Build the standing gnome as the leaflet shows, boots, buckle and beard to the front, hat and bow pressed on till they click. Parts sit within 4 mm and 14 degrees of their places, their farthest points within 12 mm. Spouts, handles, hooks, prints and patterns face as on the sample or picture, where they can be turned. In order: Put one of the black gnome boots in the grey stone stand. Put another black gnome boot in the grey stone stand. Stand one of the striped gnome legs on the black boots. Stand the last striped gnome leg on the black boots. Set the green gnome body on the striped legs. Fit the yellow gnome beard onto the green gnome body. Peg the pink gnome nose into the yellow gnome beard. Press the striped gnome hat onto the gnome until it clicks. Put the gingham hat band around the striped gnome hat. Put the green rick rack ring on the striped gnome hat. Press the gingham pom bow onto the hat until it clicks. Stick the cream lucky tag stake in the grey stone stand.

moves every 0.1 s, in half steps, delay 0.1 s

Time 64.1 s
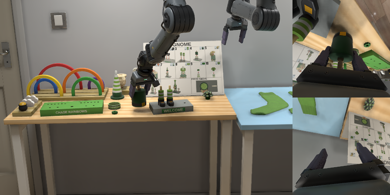C517 R610589779488595528407500462094e622548679 L488631712479587545410500457067e527537614

L538414499502534501500
L546416500500536500500
L550424501501534498500
L556436500501532498500
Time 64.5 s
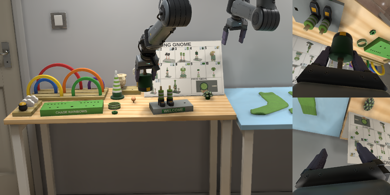C517 R610589779488595528407500462094e622548679 L497613712491587549402500481067e523531603

L560450498500532500500
L557476499500524500500
L550498501501516498500
L537508501501508498500
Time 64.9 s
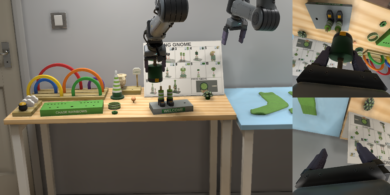C517 R610589779488595528407500462094e622548679 L509606711501587550400501500067e521527600

L521510499
L510508497
hold
L500500500
